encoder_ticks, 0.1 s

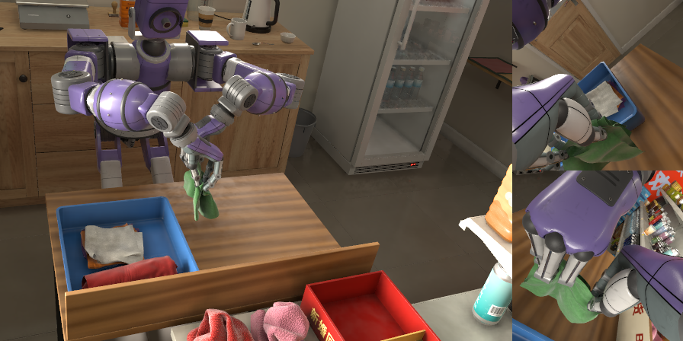R joints 130 19 -84 61 117 -72 -50, 615 8 205, 9 0 -100, 1 100 0, 0, tips 15 36 125, 19 51 126, 4 50 126, -13 47 122. L joints 125 34 -77 93 107 -70 -34, 529 12 204, 13 0 -99, 1 100 0, 0, tips 14 -37 125, 19 -51 126, 5 -50 126, -13 -49 122. Torso joints 340. Base. Camera 1634 -404 927, -75 41 -52, 39 91 16
3529,2261,1087,2738,3376,1230,1476,0,15,36,125,19,51,126,4,50,126,-13,47,122,3475,2432,1176,3104,3265,1256,1663,0,14,-37,125,19,-51,126,5,-50,126,-13,-49,122,340,0,0,2048

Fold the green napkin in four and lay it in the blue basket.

3530,2215,1076,2723,3371,1255,1500,0,18,62,115,20,35,118,5,42,122,-13,46,122,3470,2492,1177,3132,3286,1247,1631,0,17,-61,115,19,-36,120,4,-43,123,-13,-47,121,340,0,0,2048
